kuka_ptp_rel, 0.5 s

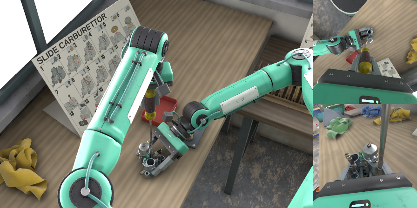R joints 73 52 -92 113 -80 21 -28, 561 -60 20, 26 85 -47, 96 -30 -1, 75. L joints 106 2 -82 73 102 -101 -147, 583 -103 253, 3 -2 -100, 65 76 0, 31. Torso joints 504. Base. Camera 139 433 1053, 40 -51 -76, -79 -61 -1

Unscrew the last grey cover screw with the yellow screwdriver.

R: PTP_REL {A1 0.05, A2 0.01, A3 0.01, A4 0.03, A5 0.00, A6 0.03, A7 0.05}
R: GRIP(65.4)
L: PTP_REL {A1 3.00, A2 -0.49, A3 -4.07, A4 -0.68, A5 2.82, A6 1.05, A7 53.12}
L: GRIP(0.0)
